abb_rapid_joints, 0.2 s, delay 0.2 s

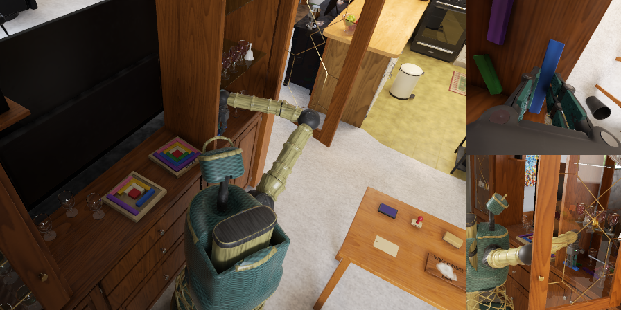R joints 144 56 50 112 -61 -87 101, 639 -317 966, 0 2 -100, -83 -56 -1, 23. Torso joints 413. Base. Camera -717 497 2307, 59 -40 -70, -50 -86 8
MoveAbsJ [143.8,55.9,50.1,111.7,-61.5,-86.8,101.0], vmax, fine, tool0;
g_MoveTo 22.8;
Set_torso [413.3];
Set_base [0.0,0.0,0.0];

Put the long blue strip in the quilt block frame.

MoveAbsJ [149.0,64.9,51.8,122.2,-59.4,-90.5,94.2], vmax, fine, tool0;
g_MoveTo 17.1;
Set_base [0.1,0.0,0.0];
